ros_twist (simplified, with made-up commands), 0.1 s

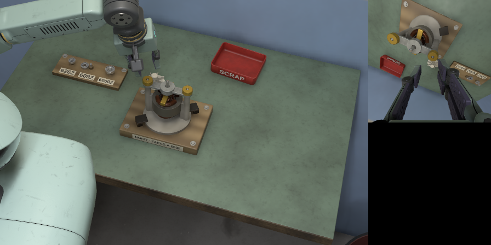R 647 -203 191, 30 -14 -94, -14 97 -19, 33. Base. Camera -308 -344 1166, 63 3 -78, 8 -100 3

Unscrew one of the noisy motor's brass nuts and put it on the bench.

twist: {linear: {x: -0.006, y: -0.008, z: -0.034}, angular: {x: 0.39, y: 0.64, z: -0.45}}
gripper: {position: 0.033}
cmd_vel: {linear: {x: 0.000, y: 0.000}, angular: {z: 0.00}}
